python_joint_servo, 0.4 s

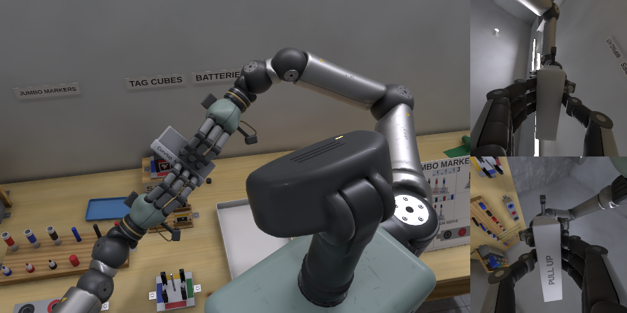R joints 93 54 -68 112 -49 43 32, 462 -28 481, -15 88 -45, -78 18 60, 25, tips 0 -22 144, 23 20 146, 0 20 146, -23 21 146. L joints 48 54 -73 121 23 34 23, 451 2 453, 5 -86 51, 79 -28 -54, 33, tips 0 27 144, 23 -24 146, 0 -24 146, -23 -24 146. Torso joints 774. Base. Camera -73 247 1071, 57 -42 -71, -59 -81 1
right.servo_j([1.624, 0.939, -1.185, 1.963, -0.860, 0.745, 0.555])
right.gripper.move(0.025)
right.move_thumb(0.000, -0.022, 0.144)
right.move_index(0.023, 0.020, 0.146)
right.move_middle(0.000, 0.020, 0.146)
right.move_ring(-0.023, 0.021, 0.146)
left.servo_j([0.833, 0.949, -1.270, 2.116, 0.396, 0.602, 0.395])
left.gripper.move(0.033)
left.move_thumb(0.000, 0.027, 0.144)
left.move_index(0.023, -0.024, 0.146)
left.move_middle(0.000, -0.024, 0.146)
left.move_ring(-0.023, -0.024, 0.146)
torso.move(0.774)
base.move(0.000, 0.000, 0.000)

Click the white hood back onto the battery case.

right.servo_j([1.629, 0.951, -1.181, 1.961, -0.868, 0.758, 0.551])
right.gripper.move(0.010)
right.move_thumb(0.000, 0.012, 0.126)
right.move_index(0.023, 0.000, 0.138)
right.move_middle(0.000, 0.000, 0.138)
right.move_ring(-0.023, 0.001, 0.138)
left.servo_j([0.838, 0.946, -1.270, 2.119, 0.391, 0.595, 0.395])
left.gripper.move(0.018)
left.move_thumb(0.000, -0.008, 0.127)
left.move_index(0.023, -0.005, 0.140)
left.move_middle(0.000, -0.005, 0.140)
left.move_ring(-0.023, -0.005, 0.140)
